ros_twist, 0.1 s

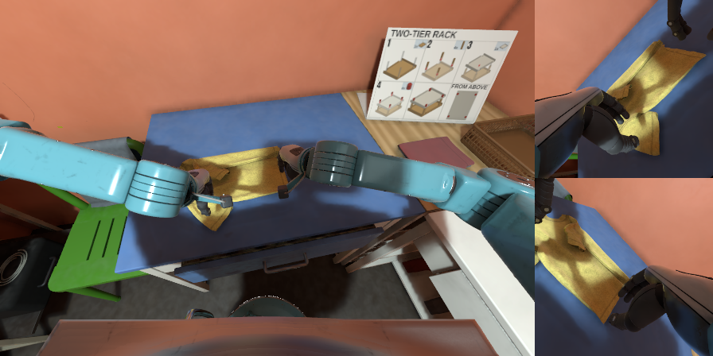R 477 -55 855, 8 3 -100, 94 32 9, 34, tips 15 23 124, 21 71 125, 4 71 126. L 394 150 854, -10 -1 -99, -98 -16 10, 35, tips 15 -22 124, 21 -72 126, 4 -72 125. Base. Head 0 55. Camera 166 0 1288, 57 0 -82, 0 -100 0

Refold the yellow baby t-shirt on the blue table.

right_twist: {linear: {x: -0.004, y: 0.007, z: -0.072}, angular: {x: -0.01, y: 0.01, z: -0.09}}
right_gripper: {position: 0.034}
right_thumb: {thumb_x: 0.000, thumb_y: 0.000, thumb_z: 0.000}
right_index: {index_x: 0.000, index_y: 0.000, index_z: 0.000}
right_middle: {middle_x: 0.000, middle_y: 0.000, middle_z: 0.000}
left_twist: {linear: {x: -0.071, y: -0.023, z: -0.071}, angular: {x: 0.09, y: -0.35, z: 0.36}}
left_gripper: {position: 0.037}
left_thumb: {thumb_x: 0.000, thumb_y: 0.000, thumb_z: 0.000}
left_index: {index_x: 0.000, index_y: 0.000, index_z: 0.000}
left_middle: {middle_x: 0.000, middle_y: 0.000, middle_z: 0.000}
cmd_vel: {linear: {x: 0.000, y: 0.000}, angular: {z: 0.00}}
head: {pan: 0.00, tilt: 0.00}
